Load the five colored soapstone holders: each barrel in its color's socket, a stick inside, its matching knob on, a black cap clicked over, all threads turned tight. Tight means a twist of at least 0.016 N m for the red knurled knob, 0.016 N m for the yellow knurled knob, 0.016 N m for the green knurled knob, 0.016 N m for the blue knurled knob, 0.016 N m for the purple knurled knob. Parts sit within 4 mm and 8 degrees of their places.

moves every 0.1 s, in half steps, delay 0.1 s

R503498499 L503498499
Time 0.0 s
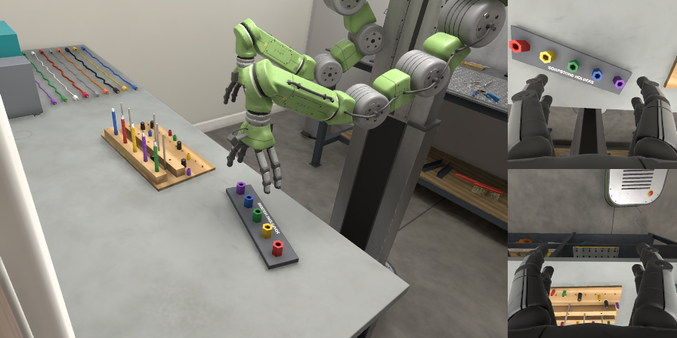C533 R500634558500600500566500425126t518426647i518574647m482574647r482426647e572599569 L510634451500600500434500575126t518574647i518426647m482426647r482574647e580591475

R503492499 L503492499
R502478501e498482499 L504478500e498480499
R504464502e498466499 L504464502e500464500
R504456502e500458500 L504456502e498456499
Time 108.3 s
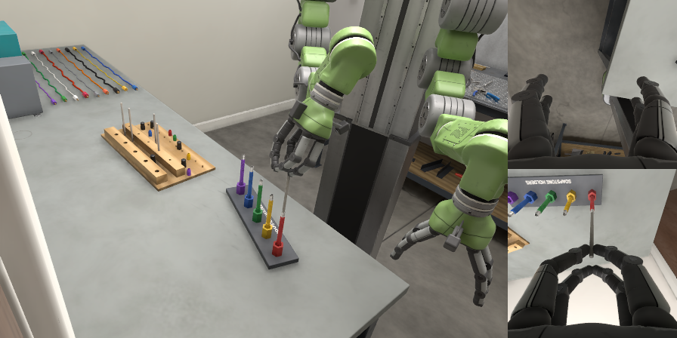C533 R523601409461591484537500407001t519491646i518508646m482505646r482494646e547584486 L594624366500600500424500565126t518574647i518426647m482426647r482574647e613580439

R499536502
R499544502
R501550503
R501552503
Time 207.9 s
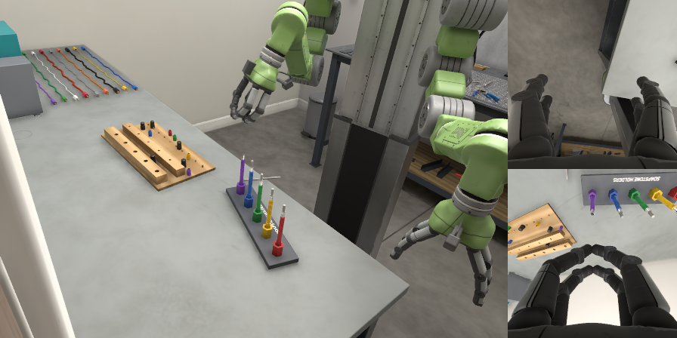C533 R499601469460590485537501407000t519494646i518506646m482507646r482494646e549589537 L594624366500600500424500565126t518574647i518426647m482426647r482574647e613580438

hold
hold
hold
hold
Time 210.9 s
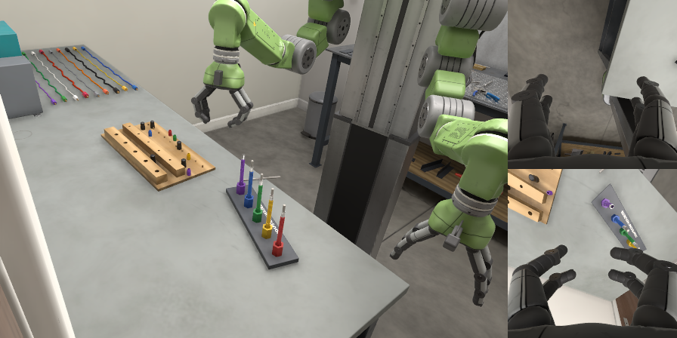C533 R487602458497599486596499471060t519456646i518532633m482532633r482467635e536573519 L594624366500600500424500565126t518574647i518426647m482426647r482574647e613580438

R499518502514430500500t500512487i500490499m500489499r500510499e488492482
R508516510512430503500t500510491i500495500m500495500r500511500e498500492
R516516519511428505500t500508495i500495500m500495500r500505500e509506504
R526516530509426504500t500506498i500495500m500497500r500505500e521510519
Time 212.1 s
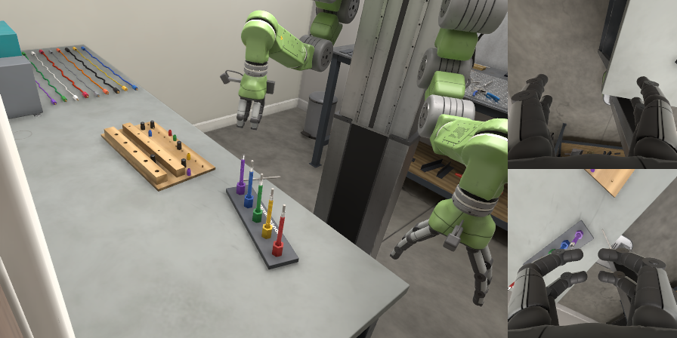C533 R507615483498600500512501599017t519481629i518514629m482514629r482485629e552577538 L594624366500600500424500565126t518574647i518426647m482426647r482574647e613580438

R537542552502448497500m500503502
R527566538501464498500r500498501
R519588525501476498500
R508598513501488498500
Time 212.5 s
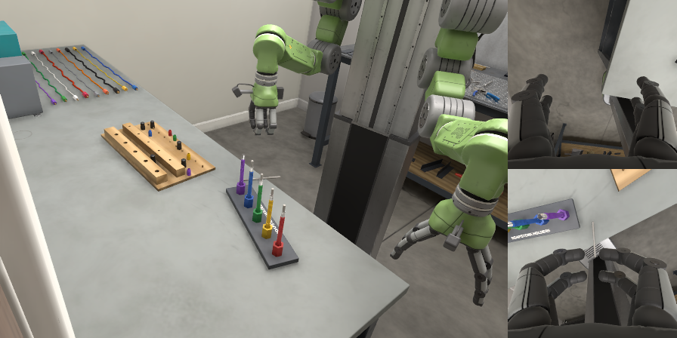C533 R515626493500600500477500597018t519483631i518517631m482517631r482484631e562582549 L594624366500600500424500565126t518574647i518426647m482426647r482574647e613580438

R504598505
R501596503
R501590503
R502578501
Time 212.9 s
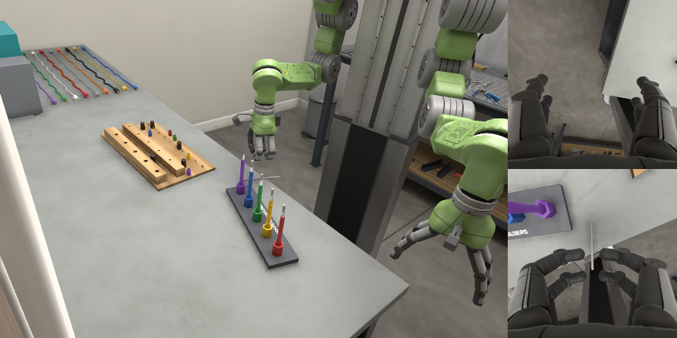C533 R516646494501600501474500597018t519483631i518517631m482517631r482483631e564591552 L594624366500600500424500565126t518574647i518426647m482426647r482574647e613580438

R502564501
R501546503
R501526503
R501510503
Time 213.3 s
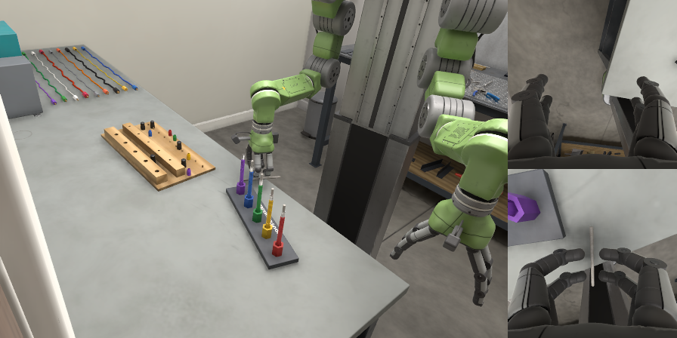C533 R516660494501600500474500597018t519483631i518517631m482517631r482483631e565594553 L594624366500600500424500565126t518574647i518426647m482426647r482574647e613580438

hold
hold
hold
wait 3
R502508501
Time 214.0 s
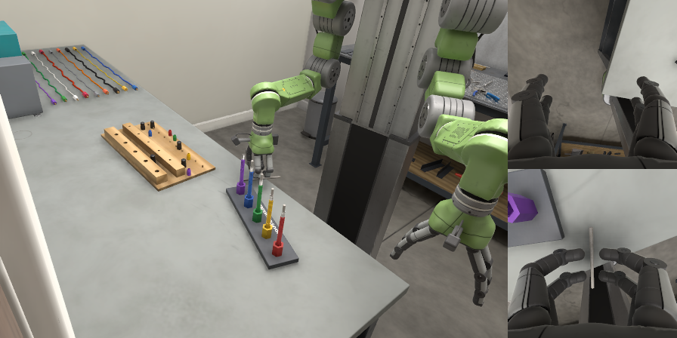C533 R516662494500600500474500597018t519483631i518517631m482517631r482483631e565595553 L594624366500600500424500565126t518574647i518426647m482426647r482574647e613580438

R502518501
R502522501
R502522501
R502520501
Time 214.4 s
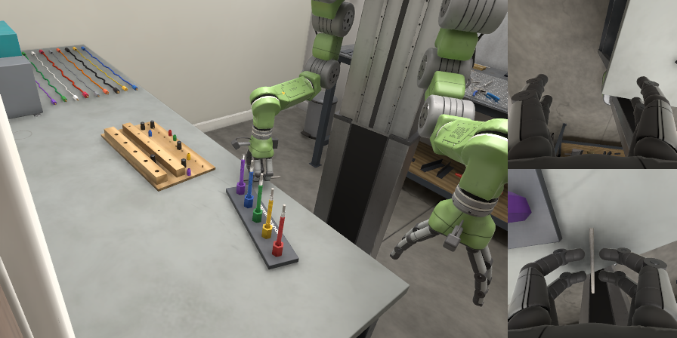C533 R516665494500600500474500597018t519483631i518517631m482517631r482483631e565595553 L594624366500600500424500565126t518574647i518426647m482426647r482574647e613580438

R502514501
hold
hold
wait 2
R499500502
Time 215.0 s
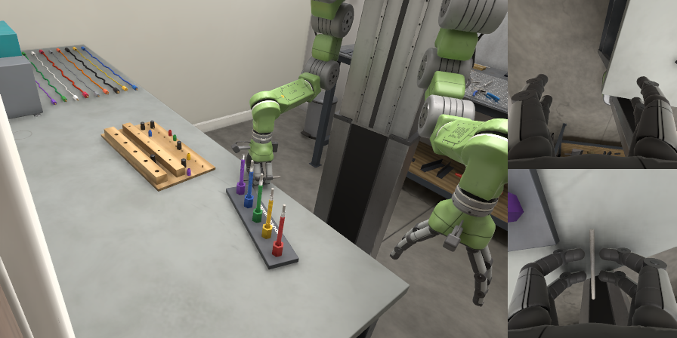C533 R516668493500600500474500597018t519483631i518517631m482517631r482483631e564596553 L594624366500600500424500565126t518574647i518426647m482426647r482574647e613580438

R499502502
hold
R502502501
R502502501
hold
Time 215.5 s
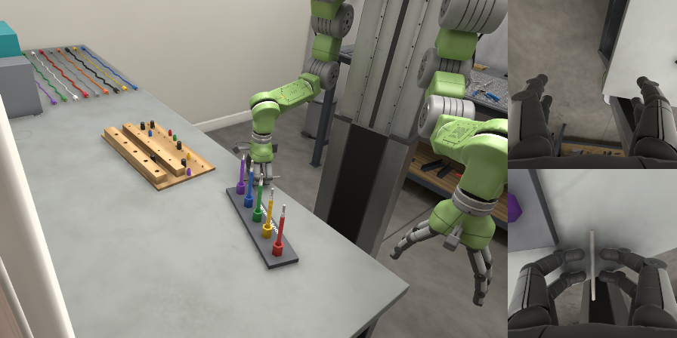C533 R516669493500600500474500597018t519483631i518517631m482517631r482483631e564596552 L594624366500600500424500565126t518574647i518426647m482426647r482574647e613580438

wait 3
Rt499500500
hold
hold
Rt500505500i500495500m500495500r500505500
hold
Ri500495500m500495500r500505500
Rt500503500i500495500m500495500r500505500
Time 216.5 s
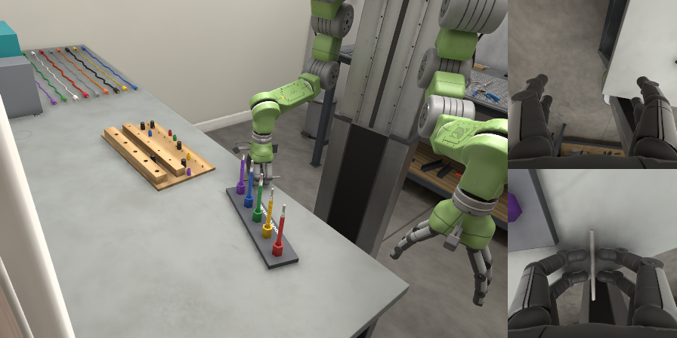C533 R516669493500600500474500597010t518487630i518513631m482513631r482487631e564596552 L594624366500600500424500565126t518574647i518426647m482426647r482574647e613580438

Rt500503500i500495500m500495500r500505500
Ri500495500m500495500r500505500
Rt500503500i500495500m500495500r500505500
Rt500501500i500500499m500501500r500499500
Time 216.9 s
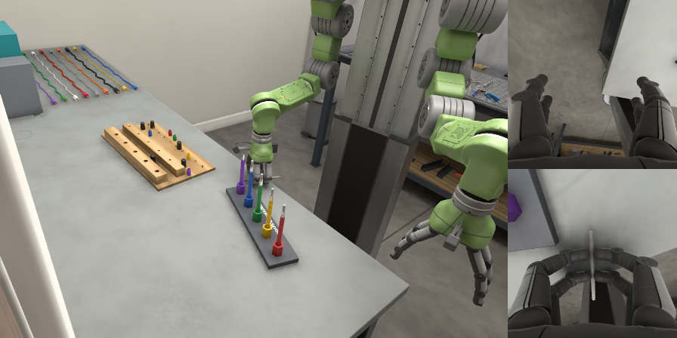C533 R516669493500600500474500597003t518490631i518509631m482509631r482491631e564596552 L594624366500600500424500565126t518574647i518426647m482426647r482574647e613580438

Rt500501499i500497498m500496498r500504498
R501500503t500502498i500495497m500494496r500506496
hold
hold
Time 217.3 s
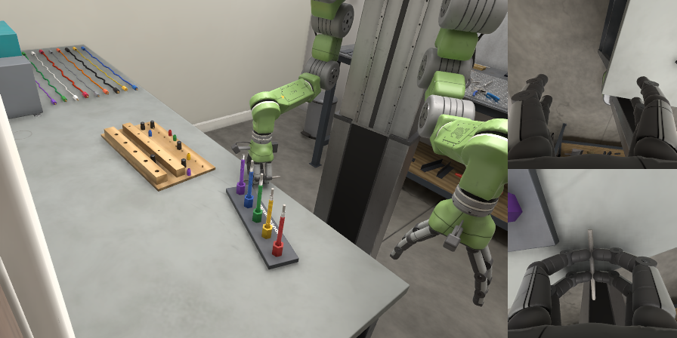C533 R516668494500600500474500597001t518491630i518508630m482508631r482491631e564596552 L594624366500600500424500565126t518574647i518426647m482426647r482574647e613580438

Rt500502498i500495497r500506496
Rt500503498i500494497m500493496r500507496
Ri500493496m500492495r500508495
Rt500504498r500509495
Ri500492495m500491494r500510494
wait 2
R501496503
R501490503
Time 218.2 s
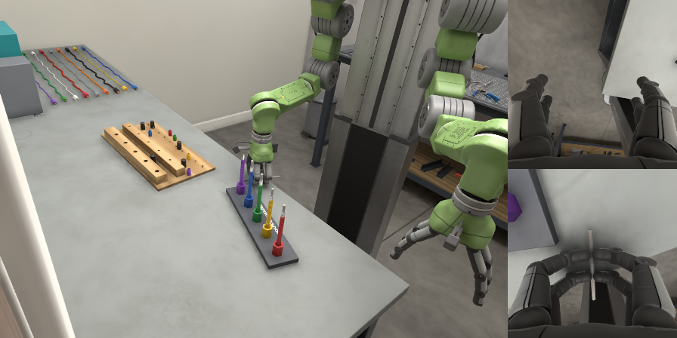C533 R516668494500600500474500597001t518491630i518508630m482508630r482491630e564596553 L594624366500600500424500565126t518574647i518426647m482426647r482574647e613580438

R500488500
R500488500
R502486501
R501488503
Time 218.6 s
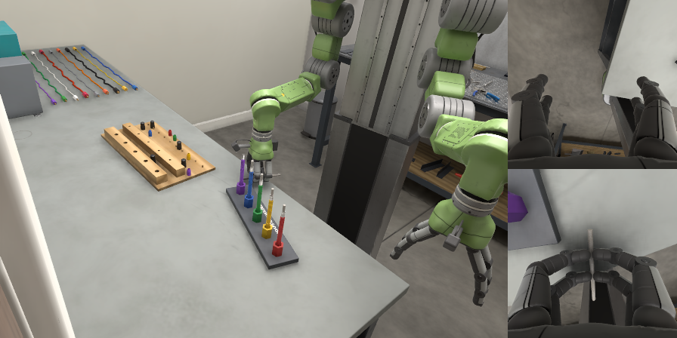C533 R516666493500600500474500597001t518491630i518508630m482508630r482491630e564596553 L594624366500600500424500565126t518574647i518426647m482426647r482574647e613580438

hold
hold
R502498501
hold
R499498502
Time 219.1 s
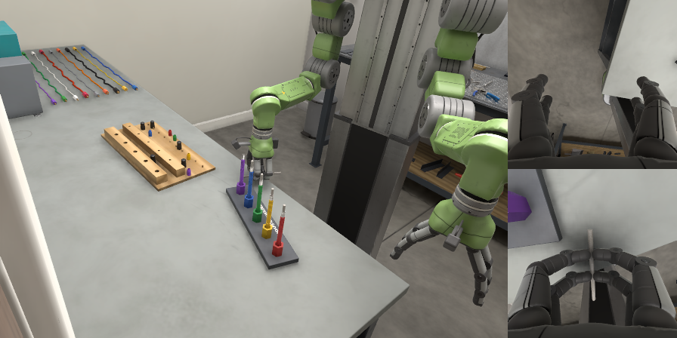C533 R516665494500600500474500597001t518491630i518508630m482508630r482491630e565595553 L594624366500600500424500565126t518574647i518426647m482426647r482574647e613580438

R499488502
R502472501
R502448501
R500428500
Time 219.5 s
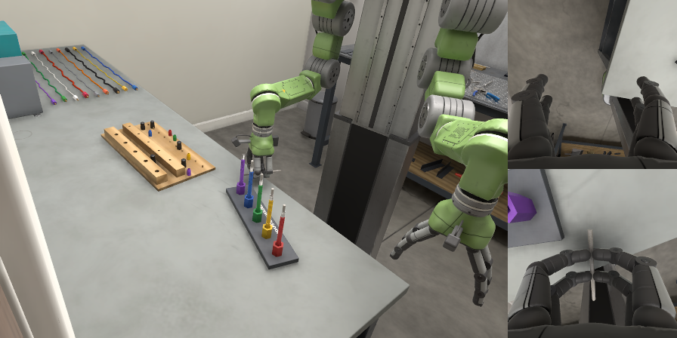C533 R516663493500600500474500597001t518491630i518508630m482508630r482491630e565595553 L594624366500600500424500565126t518574647i518426647m482426647r482574647e613580438

R498416499e495492497
R497412493499498502500e490494490
R492412483499498504500
R488412472499496504500
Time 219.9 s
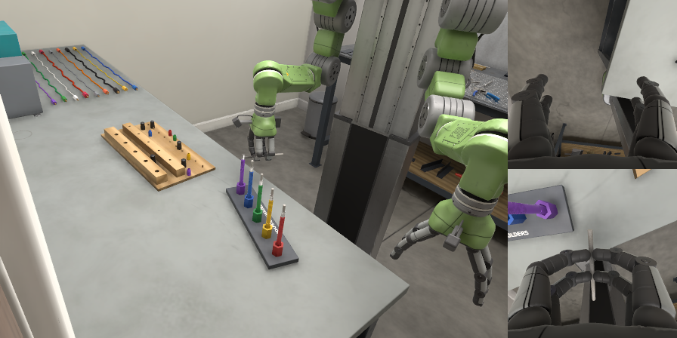C533 R515644493499600499474501596001t518491630i518508630m482508630r482491630e564592552 L594624366500600500424500565126t518574647i518426647m482426647r482574647e613580438

R479418459499494509500
R475424449498492511500
R474428443497490512500
R474434443497490512500
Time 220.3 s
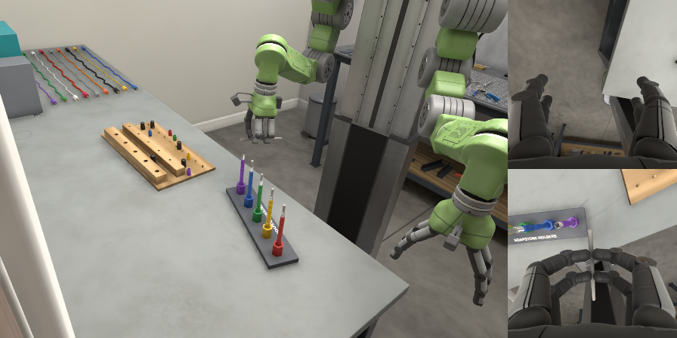C533 R511626484493600498470500595001t518491630i518508630m482508630r482491630e556588546 L594624366500600500424500565126t518574647i518426647m482426647r482574647e613580438

R477444453496492509500
R482456466495494507500
R489468478495496507500
R495480487
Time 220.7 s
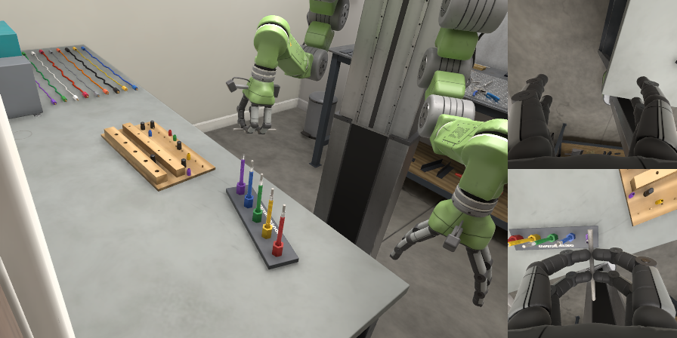C533 R506615474487599495464500593001t518491630i518508630m482508630r482491630e550584537 L594624366500600500424500565126t518574647i518426647m482426647r482574647e613580438

R496490495
R497498501499500502500
R501500503
hold
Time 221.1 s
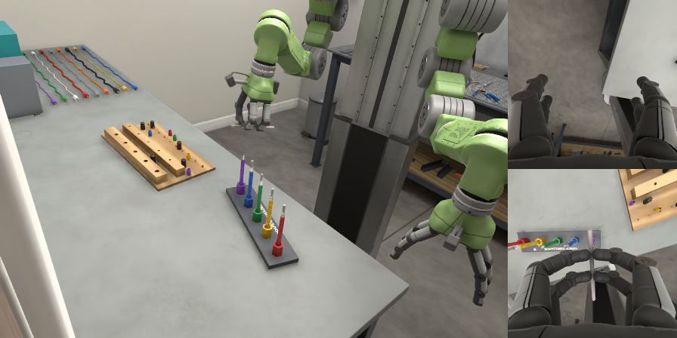C533 R504611471484598493463500593001t518491630i518508630m482508630r482491630e549583535 L594624366500600500424500565126t518574647i518426647m482426647r482574647e613580438

hold
R501498503499500504500
R501498503496500509500e505504513
R503500502492500519500
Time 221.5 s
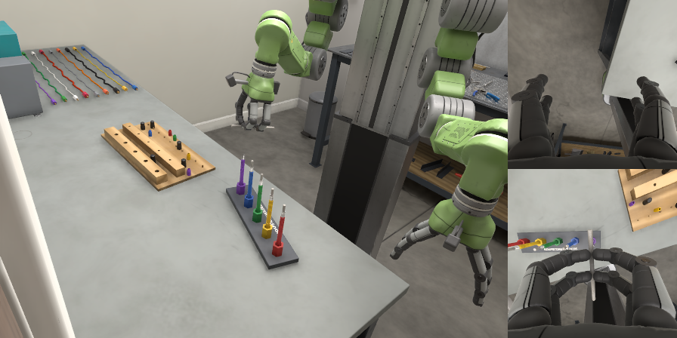C533 R505611471482598493463500593001t518491630i518508630m482508630r482491630e549583536 L594624366500600500424500565126t518574647i518426647m482426647r482574647e613580438

R505500503489500526500
R504498505489500531500
R502496504489500531500
R503498502487500530500
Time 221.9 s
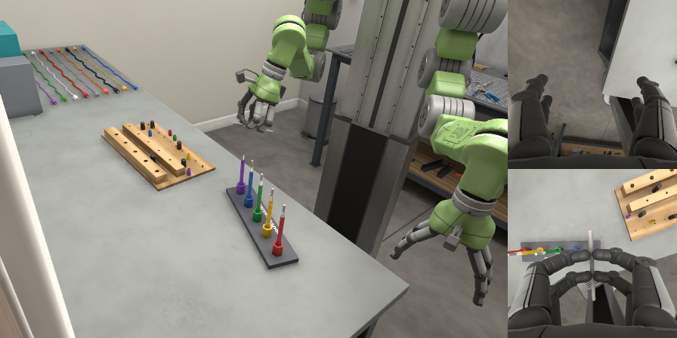C533 R505611471468594487463500593001t518491630i518508630m482508630r482491630e551588543 L594624366500600500424500565126t518574647i518426647m482426647r482574647e613580438

R502498501487500530500
R501498503487500533500
R502498504487500533500
R502498504487500533500
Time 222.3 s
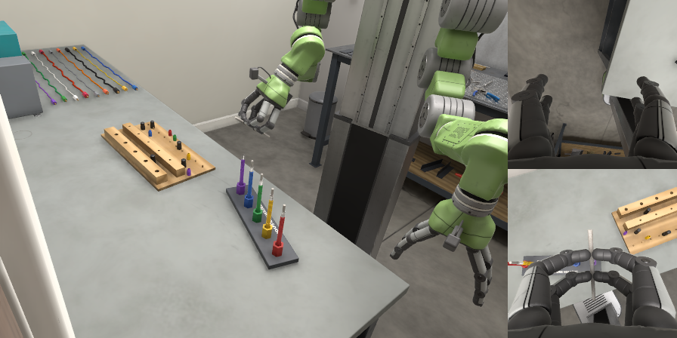C533 R504610470447582479463500593001t518491630i518508630m482508630r482491630e550592554 L594624366500600500424500565126t518574647i518426647m482426647r482574647e613580438

R501500503487500533500
R500500500487500530500
R500498500487500530500
R499498502487500533500
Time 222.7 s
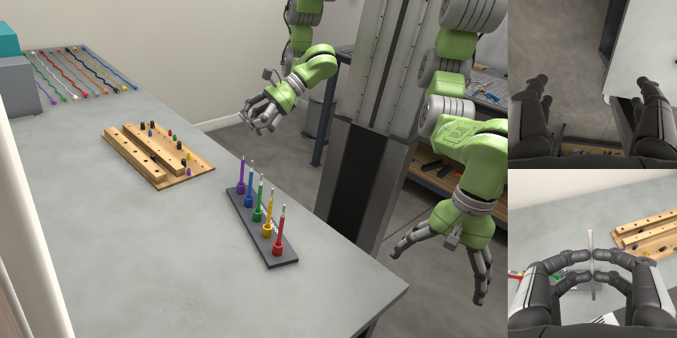C533 R504609470427562471463500593001t518491630i518508630m482508630r482491630e543592562 L594624366500600500424500565126t518574647i518426647m482426647r482574647e613580438

R499498502487500533500
R499498502487500533500
R499498502487500533500
R497498501487500533500
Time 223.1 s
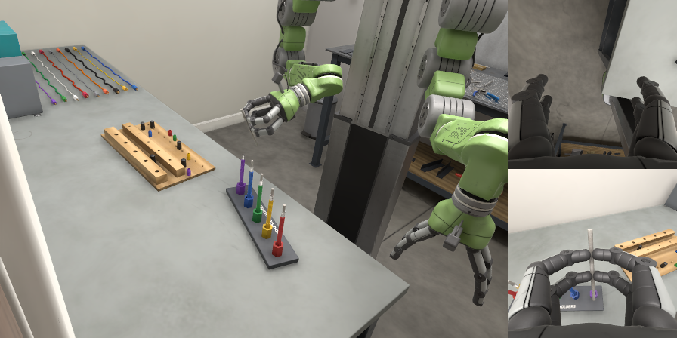C533 R503608470415540466463500593001t518491630i518508630m482508630r482491630e536593565 L594624366500600500424500565126t518574647i518426647m482426647r482574647e613580438

R497498501487500530500
R498496499487500530500
R497496501490500529500
R497498501491500523500
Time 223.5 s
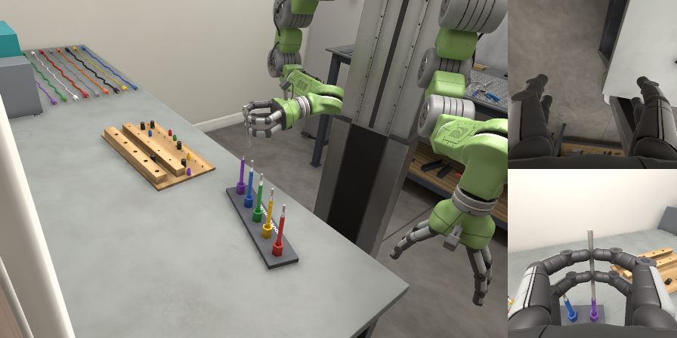C533 R502607470408515463463500593001t518491630i518508630m482508630r482491630e533594565 L594624366500600500424500565126t518574647i518426647m482426647r482574647e613580438

R499500502493500517500
R502506501496500509500
R502512501499500504500
R501510503499500502500
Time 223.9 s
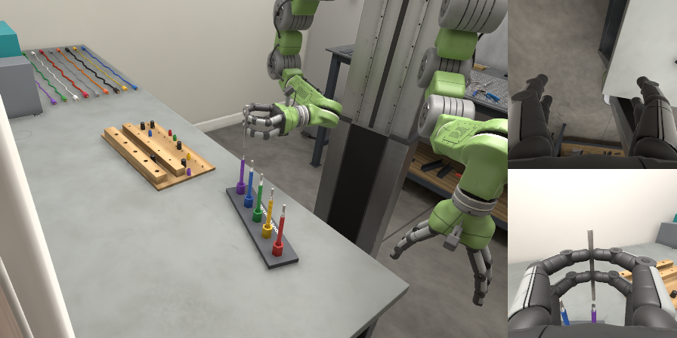C533 R502607469407501463463500593001t518491630i518508630m482508630r482491630e533595564 L594624366500600500424500565126t518574647i518426647m482426647r482574647e613580438

hold
hold
hold
hold
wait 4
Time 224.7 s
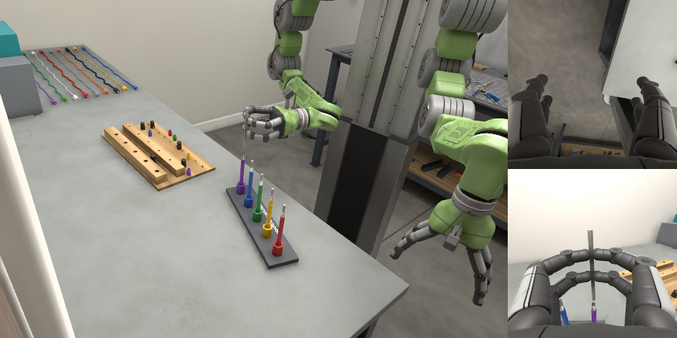C533 R502608469407500463463500593001t518491630i518508630m482508630r482491630e534596564 L594624366500600500424500565126t518574647i518426647m482426647r482574647e613580438

R502504501
R502508501
hold
hold
hold
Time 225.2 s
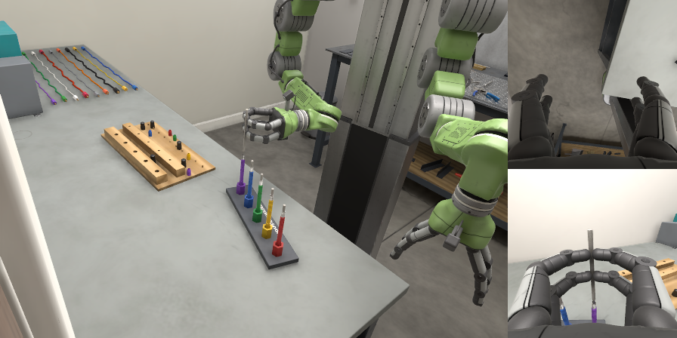C533 R502610469407500463463500593001t518491630i518508630m482508630r482491630e534596564 L594624366500600500424500565126t518574647i518426647m482426647r482574647e613580438

hold
Rm500491495r500511493
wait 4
R502504501
R500506500
R499508502
R501508503
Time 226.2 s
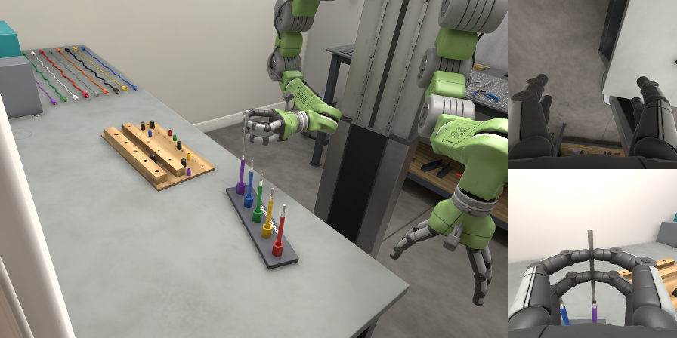C533 R501611469407500463463500593001t518491630i518508630m482508630r482491630e534596563 L594624366500600500424500565126t518574647i518426647m482426647r482574647e613580438

R502506501
R502506501
R501508503
R501508503
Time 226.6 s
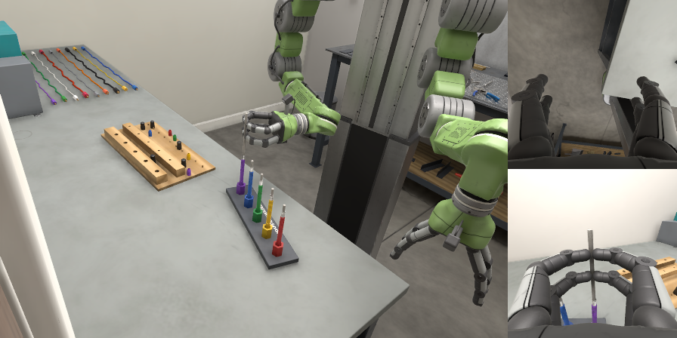C533 R501612469407500463463500593001t518491630i518508630m482508630r482491630e534596563 L594624366500600500424500565126t518574647i518426647m482426647r482574647e613580438

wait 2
R502500501
hold
R501500503
R501508503
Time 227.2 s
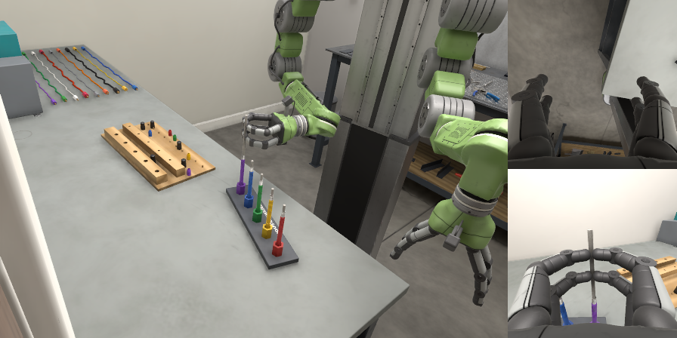C533 R501613469407500463463500593001t518491630i518508630m482508630r482491630e534597563 L594624366500600500424500565126t518574647i518426647m482426647r482574647e613580438

R502518504
R502528504
R502538504
R502536504
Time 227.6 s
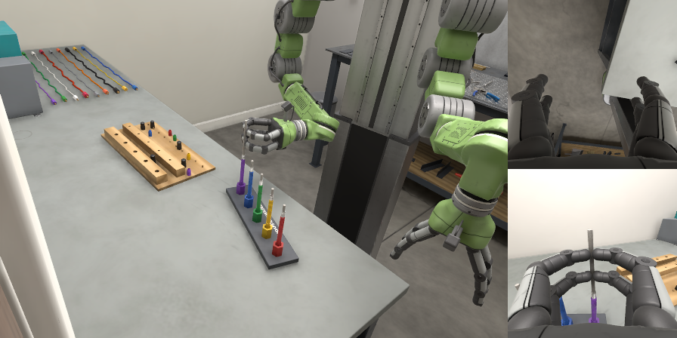C533 R502618469407500463463500593001t518491630i518508630m482508630r482491630e534597562 L594624366500600500424500565126t518574647i518426647m482426647r482574647e613580438

R501530503
R501520503
R501512503
hold
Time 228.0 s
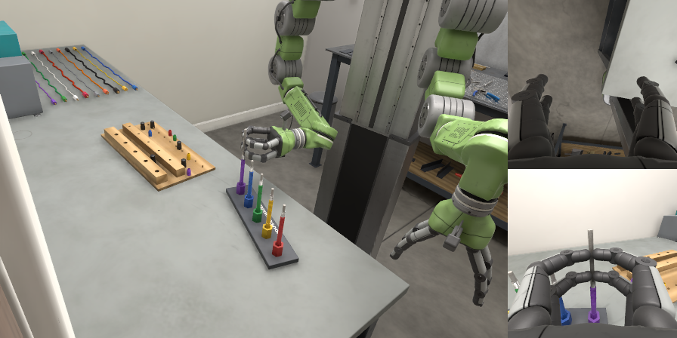C533 R502624470407500463463500593001t518491630i518508630m482508630r482491630e535598561 L594624366500600500424500565126t518574647i518426647m482426647r482574647e613580438

hold
hold
R501498503t500502499i500496498m500496498r500506496
R501496503t500500501i500499500m500499500r500501500
Rt500499500i500501500m500501500r500499500
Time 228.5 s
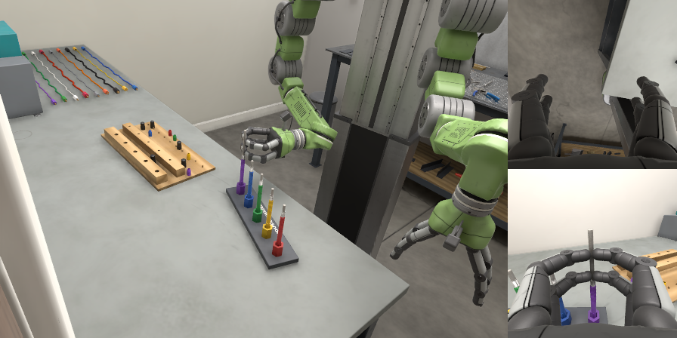C533 R501625470407500463463500593001t518491630i518508630m482508630r482491630e535599561 L594624366500600500424500565126t518574647i518426647m482426647r482574647e613580438

Rt500498500i500502500m500502500r500498500
Rt500497500i500503500m500503500r500497500
Rt500494500i500507500m500506500r500494500
Rt500493500i500509500m500508500r500492500
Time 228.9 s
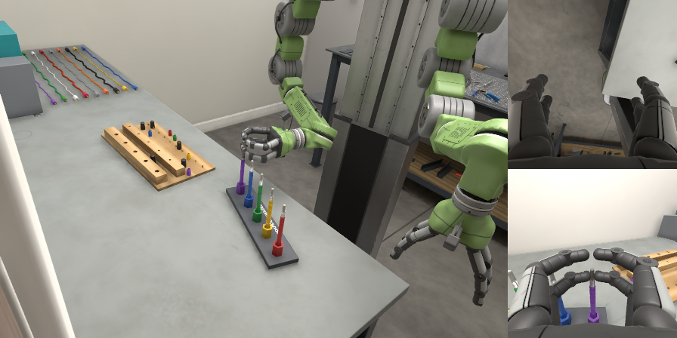C533 R501624470407500463463500593005t518488630i518510630m482510631r482489631e535598561 L594624366500600500424500565126t518574647i518426647m482426647r482574647e613580438

Ri500507500m500507500r500494500
hold
hold
hold
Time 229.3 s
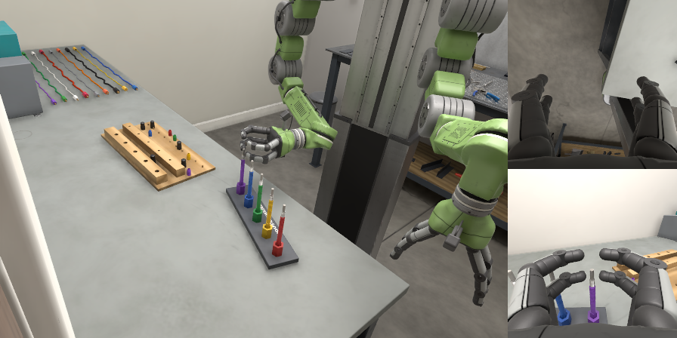C533 R501624470407500463463500593019t518482630i518517630m482517631r482483631e535598561 L594624366500600500424500565126t518574647i518426647m482426647r482574647e613580438

R501486503
R501472503
R501454503
R503442502
